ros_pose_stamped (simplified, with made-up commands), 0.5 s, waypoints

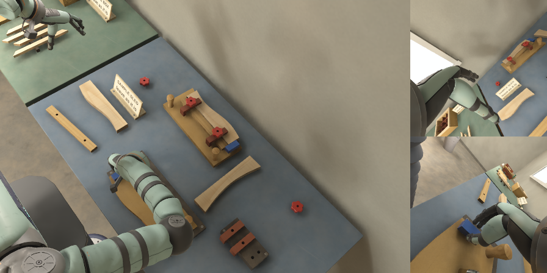R 353 65 865, -1 1 -100, 0 100 1, 24, tips 14 19 105, 19 55 106, 4 56 105. L 406 317 1240, 0 0 -100, -100 0 0, 81, tips 13 10 103, 18 -89 104, 3 -90 105. Base. Camera 163 -527 2066, 36 37 -86, 77 -64 5
right_pose: {position: {x: 0.3529, y: 0.0654, z: 0.8651}, orientation: {x: 0.001, y: -1.000, z: -0.007, w: 0.005}}
right_gripper: {position: 0.0241}
right_thumb: {thumb_x: 0.0139, thumb_y: 0.0187, thumb_z: 0.1048}
right_index: {index_x: 0.0188, index_y: 0.0551, index_z: 0.1059}
right_middle: {middle_x: 0.0042, middle_y: 0.0557, middle_z: 0.1055}
left_pose: {position: {x: 0.4055, y: 0.3169, z: 1.2397}, orientation: {x: 0.707, y: -0.707, z: 0.001, w: 0.001}}
left_gripper: {position: 0.0806}
left_thumb: {thumb_x: 0.0127, thumb_y: 0.0103, thumb_z: 0.1033}
left_index: {index_x: 0.0178, index_y: -0.0890, index_z: 0.1043}
left_middle: {middle_x: 0.0034, middle_y: -0.0895, middle_z: 0.1052}
base: {forward: 0.0000, left: 0.0000, turn_left: 0.000}

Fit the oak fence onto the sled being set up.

right_pose: {position: {x: 0.3531, y: 0.0654, z: 0.9452}, orientation: {x: 0.001, y: -1.000, z: -0.007, w: 0.009}}
right_gripper: {position: 0.0344}
right_thumb: {thumb_x: 0.0129, thumb_y: 0.0155, thumb_z: 0.1048}
right_index: {index_x: 0.0181, index_y: 0.0627, index_z: 0.1050}
right_middle: {middle_x: 0.0032, middle_y: 0.0628, middle_z: 0.1055}
left_pose: {position: {x: 0.4052, y: 0.3170, z: 1.2398}, orientation: {x: 0.707, y: -0.707, z: 0.000, w: 0.000}}
base: {forward: 0.0000, left: 0.0001, turn_left: 0.000}
